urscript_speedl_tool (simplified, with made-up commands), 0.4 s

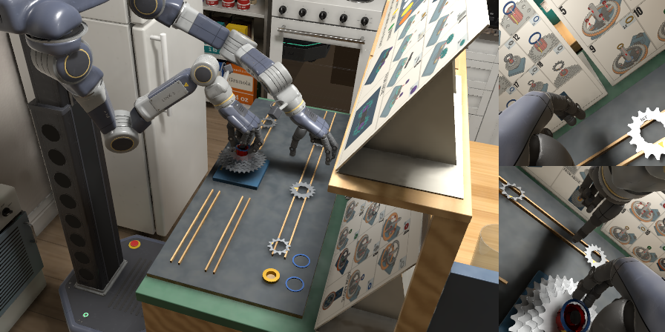R 3 792 1134, -7 100 2, 95 7 -30, 35, tips 15 20 124, 24 71 126, 6 70 125, -10 43 56, -22 41 51. L 189 814 1122, 2 100 0, -95 2 30, 84, tips 15 3 124, 24 -96 126, 6 -97 125, -10 -40 66, -21 -39 60. Base. Camera 899, 2 61 80, 100 -3 0

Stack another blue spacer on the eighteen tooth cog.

right: speedl(in_tool([-0.002, -0.004, 0.008, 0.02, 0.00, 0.00]), a=5)
right: rq_move(201)
right: set_thumb([0.000, 0.000, 0.000])
right: set_index([0.000, 0.000, 0.000])
right: set_middle([0.000, 0.000, 0.000])
right: set_ring([0.000, 0.000, 0.000])
right: set_little([0.000, 0.000, 0.000])
left: speedl(in_tool([0.000, 0.000, 0.000, 0.00, 0.00, 0.00]), a=5)
left: rq_move(32)
left: set_thumb([0.000, 0.000, 0.000])
left: set_index([0.000, 0.000, 0.000])
left: set_middle([0.000, 0.000, 0.000])
left: set_ring([0.000, 0.000, 0.000])
left: set_little([0.000, 0.000, 0.000])
set_base([0.000, 0.000, 0.000])
